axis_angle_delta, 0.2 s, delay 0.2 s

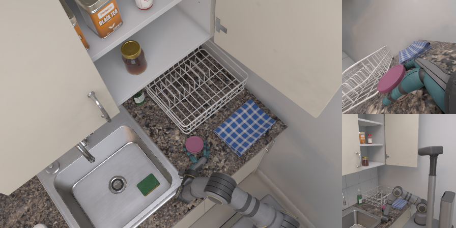R 518 -5 942, 92 -37 -14, -38 -92 -5, 81, tips 12 -7 104, 18 85 106, 3 87 105. Camera 125 277 2341, 38 -20 -91, -63 -77 -9

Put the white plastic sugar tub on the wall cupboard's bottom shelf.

position: 0.1 0.0 0.0; gripper: 6.7; thumb: 0.0 0.6 0.1; index: 0.0 -0.2 0.0; middle: 0.0 -0.9 0.0
